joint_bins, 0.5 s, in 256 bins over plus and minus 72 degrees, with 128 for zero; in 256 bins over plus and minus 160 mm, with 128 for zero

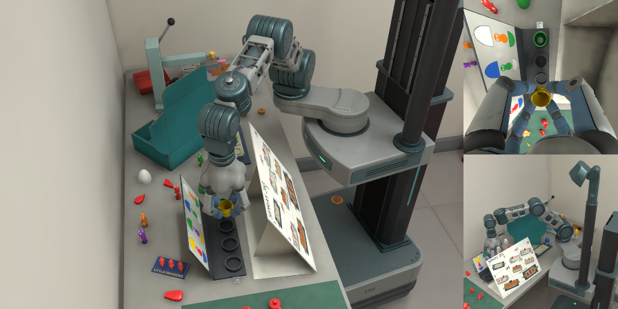R joints 39 -85 37 70 0 73 -77, 517 232 147, 0 0 -100, -54 84 0, 33, tips 0 -26 157, 26 0 157, 0 26 157, -25 0 157. Torso joints 486. Base. Camera 727 990 1026, -22 -71 -67, -94 33 -4

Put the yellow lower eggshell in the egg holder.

126 128 133 129 128 122 127 29 128 128 128 128 128 128 128 128 128 128 128 128 128 128 128 128
